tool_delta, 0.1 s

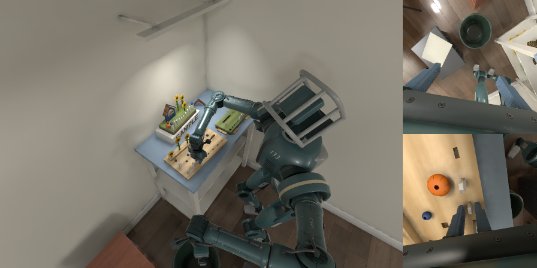R -75 1014 670, 0 100 0, 74 0 -67, 20. L -44 821 165, 0 100 0, -7 0 100, 110. Base. Camera 1060, -4 75 66, 100 6 0

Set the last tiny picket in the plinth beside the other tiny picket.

R500500503 B500500500
